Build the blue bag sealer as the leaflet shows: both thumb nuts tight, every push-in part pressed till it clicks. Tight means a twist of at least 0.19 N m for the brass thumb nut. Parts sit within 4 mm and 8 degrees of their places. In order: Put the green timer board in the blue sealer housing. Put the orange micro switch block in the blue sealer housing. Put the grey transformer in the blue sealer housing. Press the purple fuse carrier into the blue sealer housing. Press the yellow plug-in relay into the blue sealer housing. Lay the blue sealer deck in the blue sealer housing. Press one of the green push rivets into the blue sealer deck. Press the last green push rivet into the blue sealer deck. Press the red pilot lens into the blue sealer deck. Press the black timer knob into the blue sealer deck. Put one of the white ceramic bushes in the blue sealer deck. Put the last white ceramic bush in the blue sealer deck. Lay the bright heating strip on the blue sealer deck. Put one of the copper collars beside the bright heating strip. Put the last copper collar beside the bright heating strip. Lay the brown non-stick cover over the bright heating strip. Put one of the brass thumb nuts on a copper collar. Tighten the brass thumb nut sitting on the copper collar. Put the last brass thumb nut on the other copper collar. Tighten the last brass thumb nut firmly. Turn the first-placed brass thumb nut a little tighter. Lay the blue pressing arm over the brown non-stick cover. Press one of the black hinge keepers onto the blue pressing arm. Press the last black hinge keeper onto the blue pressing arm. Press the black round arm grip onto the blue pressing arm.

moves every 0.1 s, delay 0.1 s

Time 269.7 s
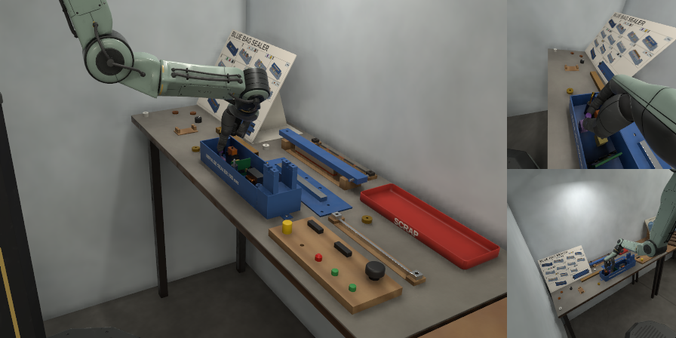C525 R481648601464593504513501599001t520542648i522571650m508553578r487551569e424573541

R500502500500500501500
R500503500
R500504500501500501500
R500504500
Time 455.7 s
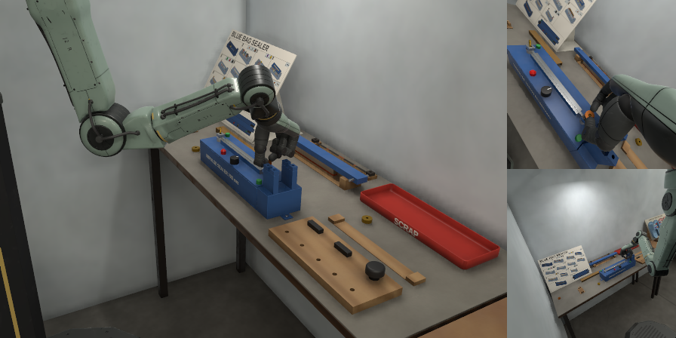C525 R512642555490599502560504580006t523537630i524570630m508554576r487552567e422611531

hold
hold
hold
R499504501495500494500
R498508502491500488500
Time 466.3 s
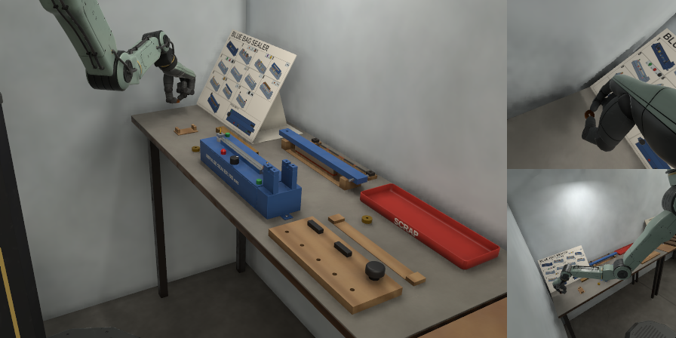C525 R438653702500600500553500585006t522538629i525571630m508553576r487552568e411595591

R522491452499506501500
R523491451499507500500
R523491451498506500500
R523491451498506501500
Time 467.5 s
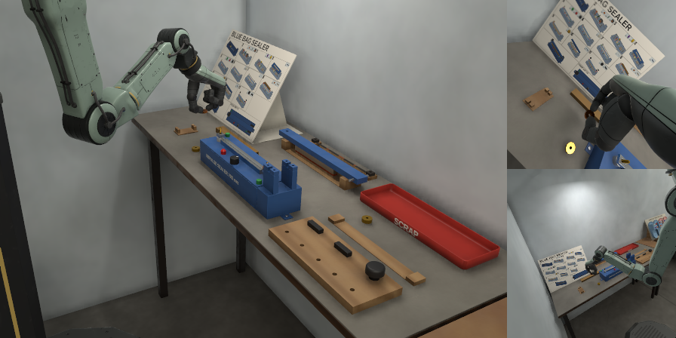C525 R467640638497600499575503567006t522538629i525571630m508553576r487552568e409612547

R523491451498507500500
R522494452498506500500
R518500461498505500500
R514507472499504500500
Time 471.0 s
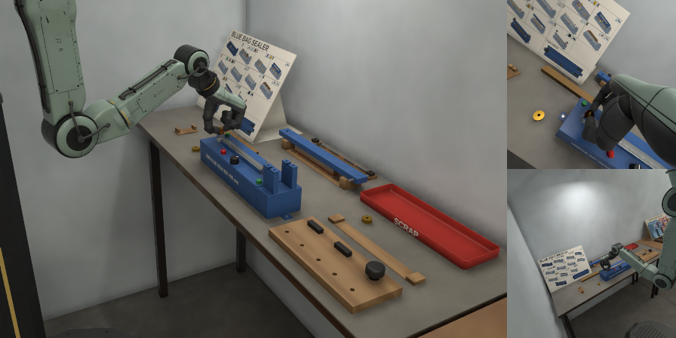C525 R480644611490599507582504557006t523538629i524571631m508554575r487552568e401613533

Rt500498500i500502500
Rt500496500i499505500m500499505r500498504
Rt500494500i499508500m500498509r500499506
Rt500496500m500499510r500499506
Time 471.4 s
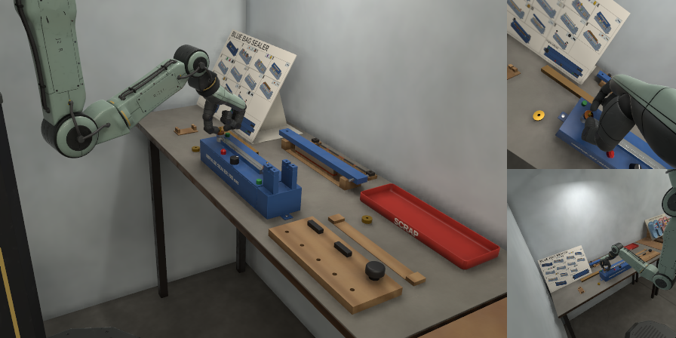C525 R480644611490599507582504557009t522536629i524574631m508554576r487551568e401613533

Rt500499499m500499508r500499507
Rm500500505r500499506
R500493500m500500503r500498505
R500481500m500500502
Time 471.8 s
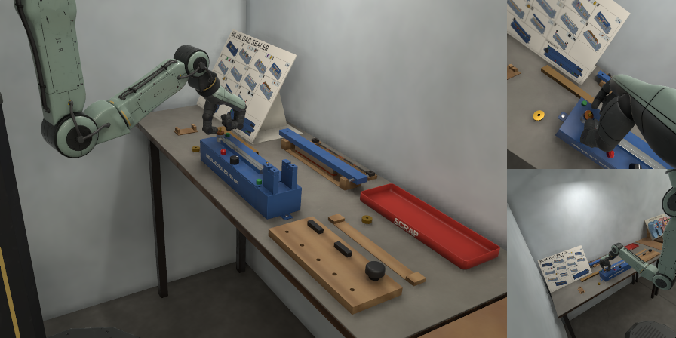C525 R480644611490599507582504557015t522533629i523580631m508552587r487549577e401613533

R500475500
R500475500
R500481500
R500488500
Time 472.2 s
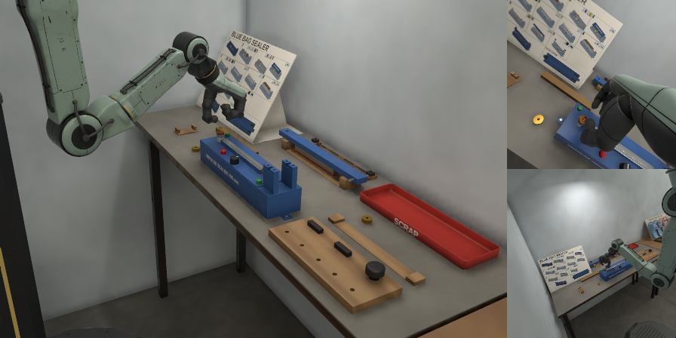C525 R480635611491599507582504557014t522533628i523580631m508552589r487548580e404613535

R500493500
hold
hold
hold
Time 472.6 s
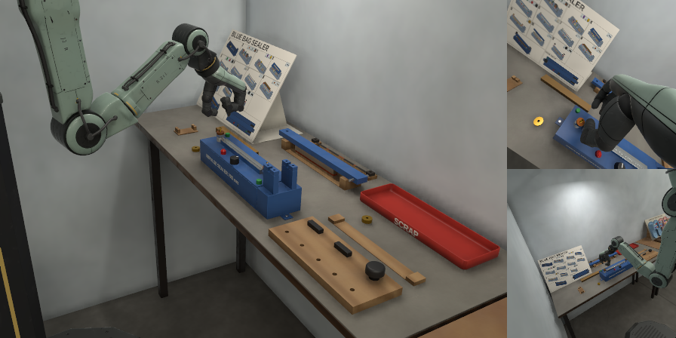C525 R480631611490599507582504557014t522533628i523580631m508552589r487548580e405613537

Rt500499502i499501503
Rt500492510i497510512
Rt501479519i496527519
Rt501467518i497536514
Rt499465510i500530506
Rt498475502i501515500
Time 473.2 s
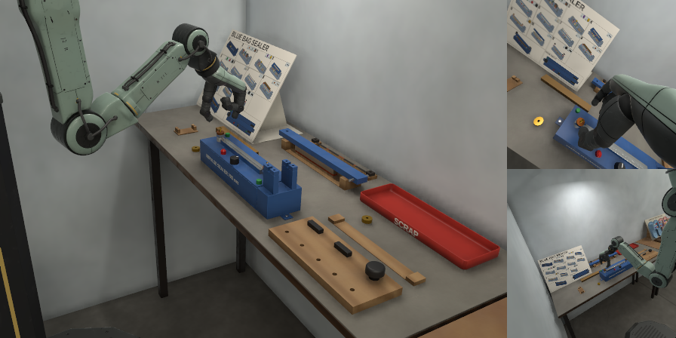C525 R480631611490599507582504557047t523513647i519607649m508552589r487548580e405613537

Rt497488499i501508499
Rt498495499i500503499
hold
R502498510499501499500t499503501i499495501
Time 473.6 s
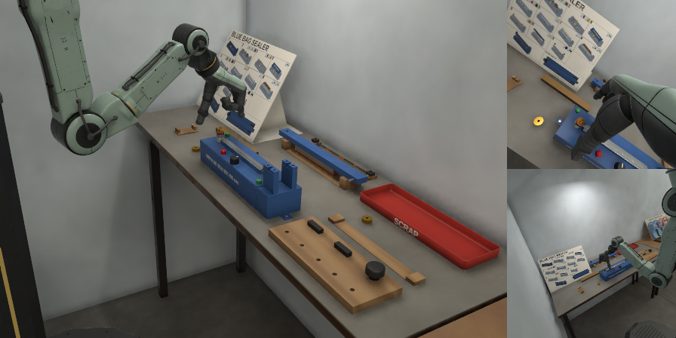C525 R480631611490599507582504557080t520489648i520624649m508552589r487548580e405613537

R505495528498502498500t499508501i499490502
R508493540498502497500t500511501i500489501
R509493543498502497500t500511500i500490500
R508493543498502497500t500510500i500490500
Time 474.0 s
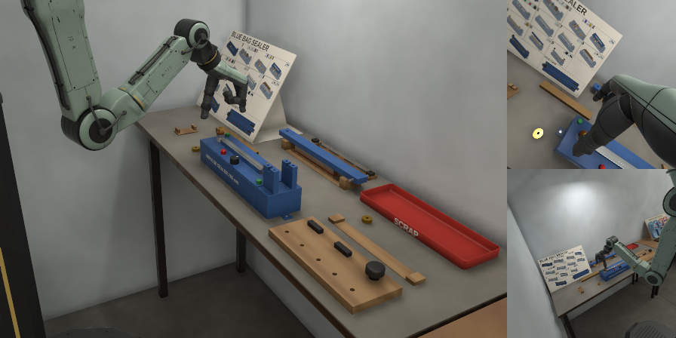C525 R482629621493600505584503555069t520495649i519615650m508552589r487548580e411612543

R508492543498502497500t500510500i500490500
R507493540498503497500t500510500i500489500
R507496537498503497500t500510500i500489500
R505504528499501497500t500510500i500489500
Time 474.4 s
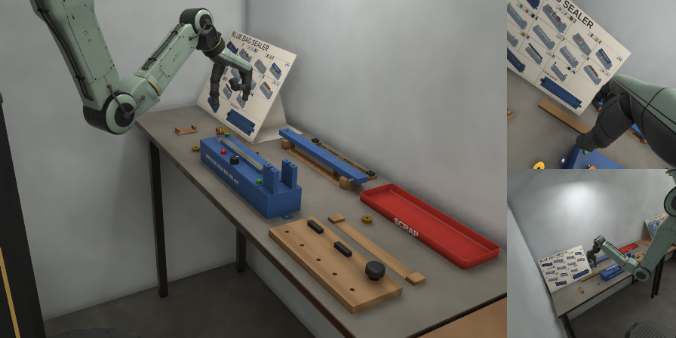C525 R486627640497600501586502551051t520508649i519602650m508552589r487548580e419608558

R503514513t500509500i500489500
R501522503t500509500i500495500
R500525499t500508500i500495500
R500525499t500501499i500495499
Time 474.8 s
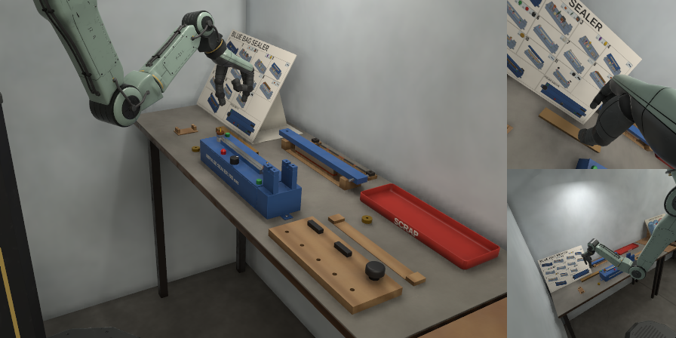C525 R487632648500600499586501551033t520519649i519590650m508552589r487548580e420607562

R500525499t500499500i500498500
R500525499t500501500i500499500
R500525499t500502500i500499500
R500523499t500507499i500494499m500500498r500501498
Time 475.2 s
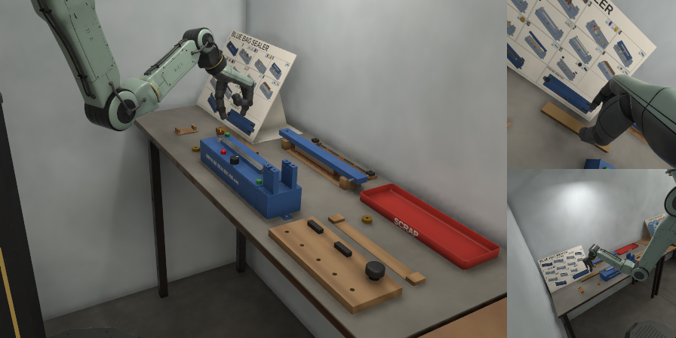C525 R487643648500600500586500551030t520521649i520588650m508552589r487548580e418608559

R500520500t500502500i500499500m500500501r500501500
R500515500t500503500i500498500m500501500
R499509500t500499500i500503500m500500502r500500501
R499505500i500502500
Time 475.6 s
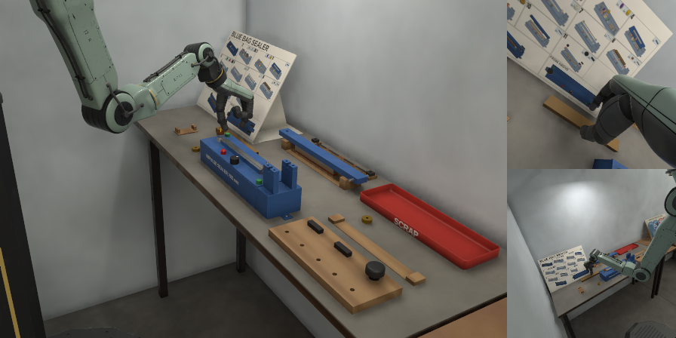C525 R487652647500600500586500551024t520526649i520585650m508552589r487549579e417609558

hold
R500500500500501500500
hold
hold
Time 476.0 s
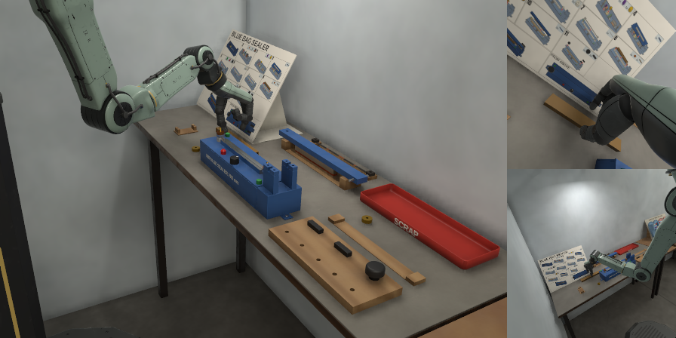C525 R487653647500600500586500550026t520525648i520587650m508552590r487549579e417609557

hold
R501509499
R502517499501501500500
R501517499
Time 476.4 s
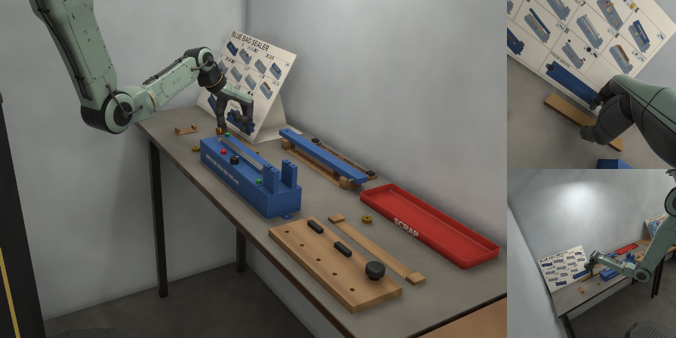C525 R487656647500600500587500550026t520525648i520587650m508552590r487549579e417609557

R500513500t500501500i500499500
R500509500t500505500i500496500
R500505499t500508500i501492500
Rt500511500i501490500
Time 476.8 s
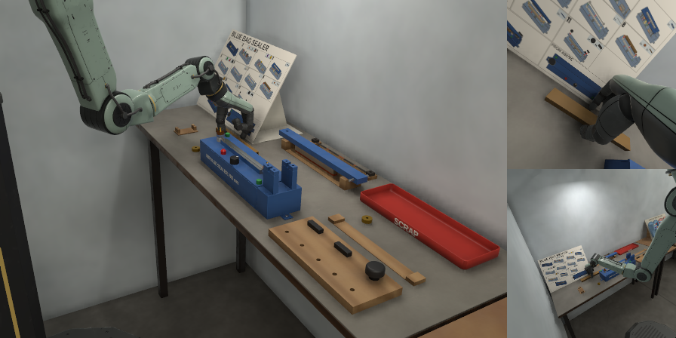C525 R488661647500600500587500549022t520528648i520585650m508552590r487549579e416609557

Rt500510500i501490500
Rt500502500i500497500m500500499
Rt501506498i501493498m500500497r500500497
Rt501512496i502487496m500499496
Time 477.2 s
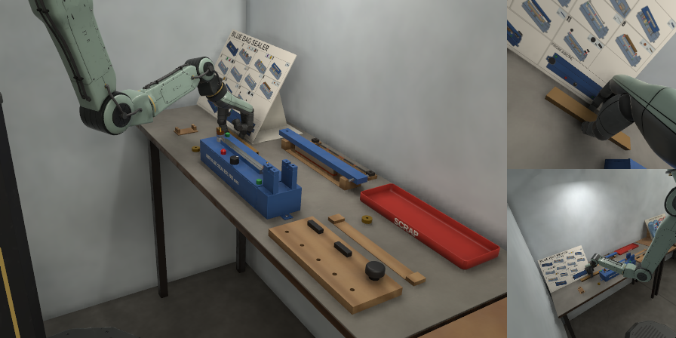C525 R488661647500600501587500549013t520534649i521579650m508552590r487549579e416609556

Rt501513496m500500496r500500496
Rt501515496i502486496m500500496r500500497
Rm500500496r500500497
Rm500500496r500500497
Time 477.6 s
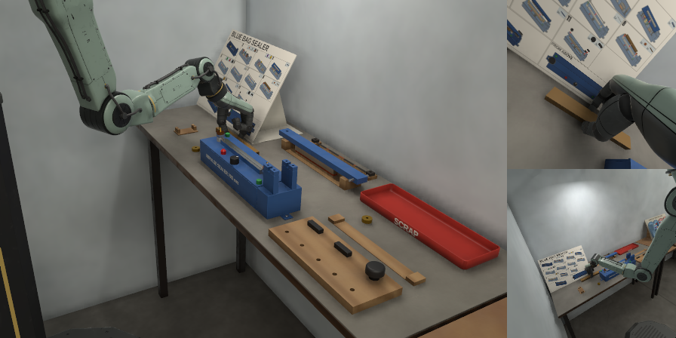C525 R488661647500600501587500549011t520535648i521577650m508552584r487549575e416609556

Rm500500496r500500497
R500498500m500500496r500501497
R500491500
R500482500m500500497r500501497
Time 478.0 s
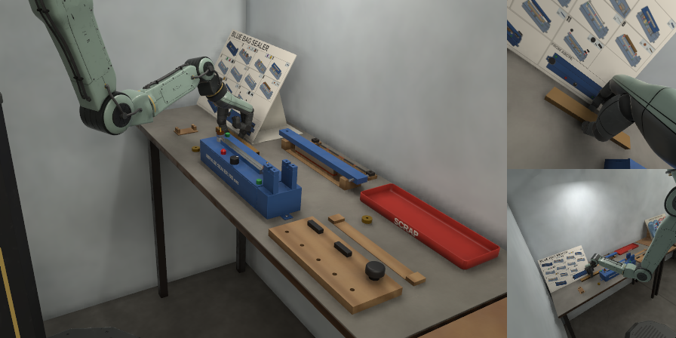C525 R488661647500600500587500549011t520535648i521577650m508552579r487550571e416609556

R500473500
R500467498m500501498r500501497
R501467487
R502471474
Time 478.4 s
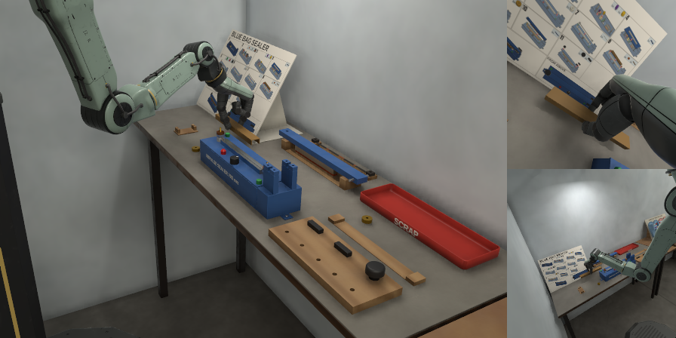C525 R488648646500600501587499549011t520535648i521577650m508553577r487551568e417609557

R503474462m500501499r500501500
R505476456
R505479453
R504481453499500499500
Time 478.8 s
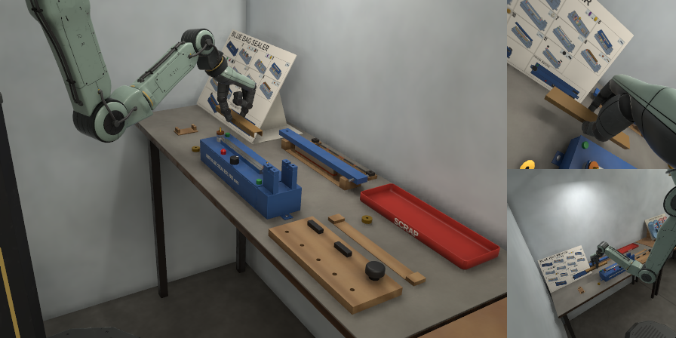C525 R489637629500600501587499549012t519535648i521577650m508554576r487552568e414611550

R504486452
R505491450
R505495449500500500500
R505499449
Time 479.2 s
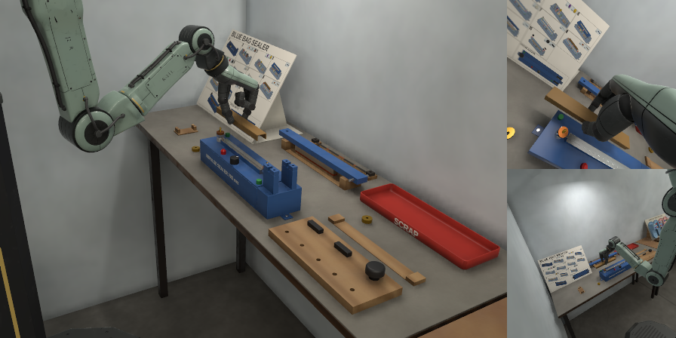C525 R492631608501600501587498549012t519535648i521577650m508554576r487552568e408613540

R504502452
R504504458
R503510474
R501514490499500499500
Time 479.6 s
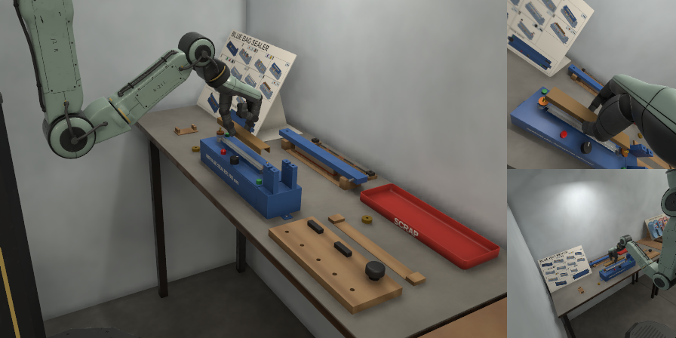C525 R493632588501600502587498549012t519535648i521577650m508554576r487552568e401613533

R500510498
hold
hold
hold
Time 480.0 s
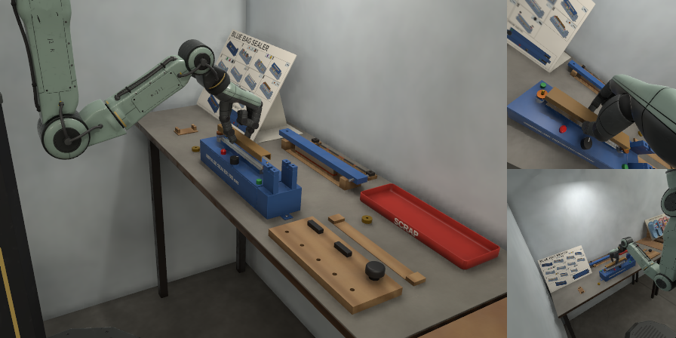C525 R494636587502600501587498550012t519535648i521577650m508554576r487552568e398613532

Rt503514497
hold
hold
R502504501497501505500
R504508502494501510500
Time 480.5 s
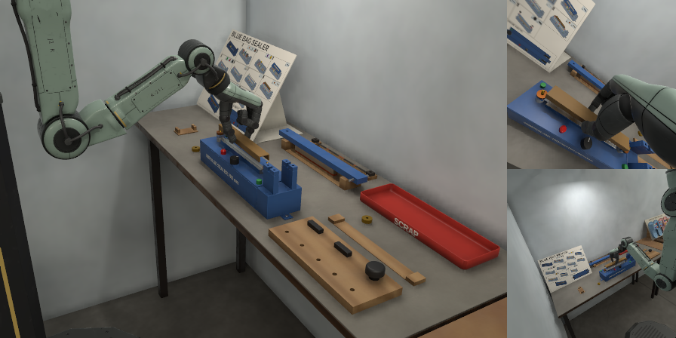C525 R493636587501600500587499549012t521535648i521577650m508554576r487552568e398613532

R505508503493501510500
R504507502494501509500
R502505501496500506500
R501503500497500503500
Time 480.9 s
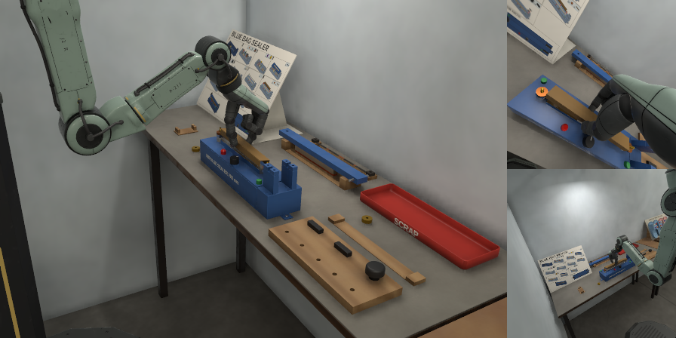C525 R495640587487599491587516547012t521535648i521577650m508554576r487552568e408613537

R500503500
R500504501500500501500
R500505500
R500504499
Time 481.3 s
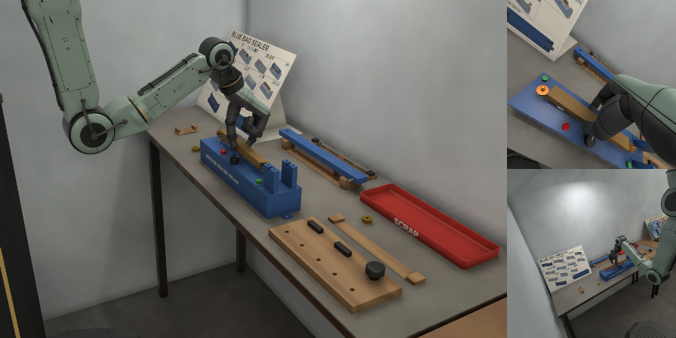C525 R495642587484598490586519547012t521535648i521577650m508554576r487552568e410613538

R498502499
R496501498500500499500
R496502498503500495500
R496502498505500491500
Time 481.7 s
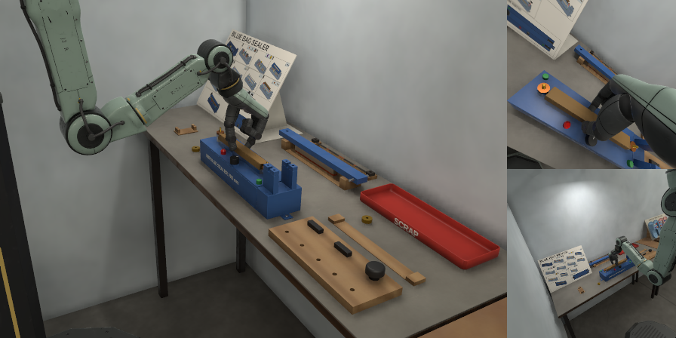C525 R494643587486599490586517547012t520535648i521577650m508554576r487552568e409613537

R496501498505500491500
R497501498504500493500
R499502499503500495500
R500503500502501495500
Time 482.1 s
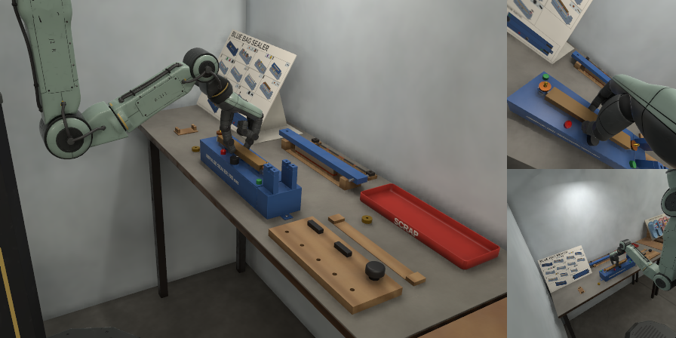C525 R493643586498600497588504548012t520535648i521577650m508554576r487552568e399613532

R500502500502501496500
R499501500502500498500
R500500500501500499500
hold
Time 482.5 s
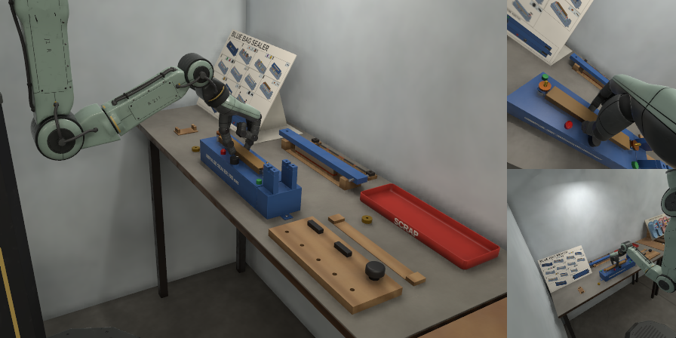C525 R493644586502600500588498548012t520535648i521577650m508554576r487552568e395613530

hold
hold
hold
R500503500
R500505500
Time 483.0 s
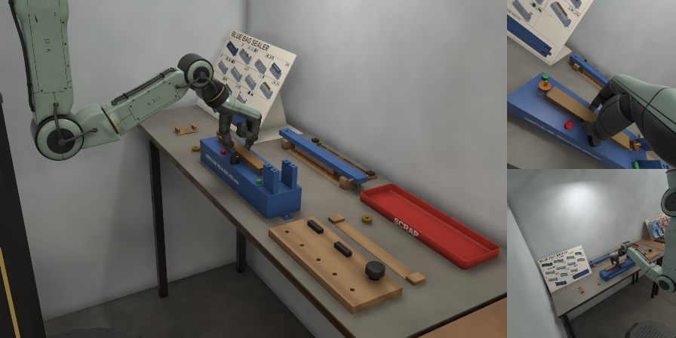C525 R493644587502600500588498548012t520535648i521577650m508554576r487552568e395613530

R500504500
hold
hold
hold
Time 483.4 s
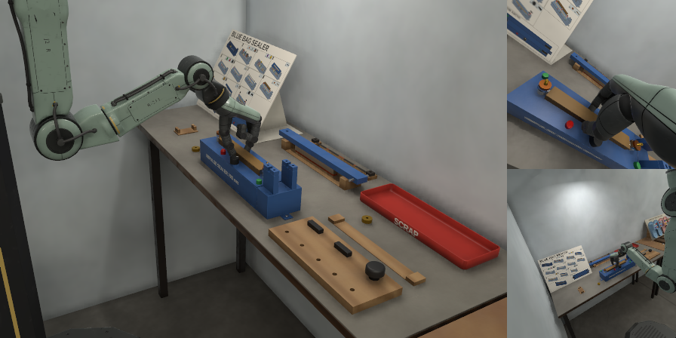C525 R493645587502600500588498548012t520535648i521577650m508554576r487552568e395613530

hold
Rt501507498i501493498
Rt500501500i500499500
Rt500499500i500501500
Rt500499500
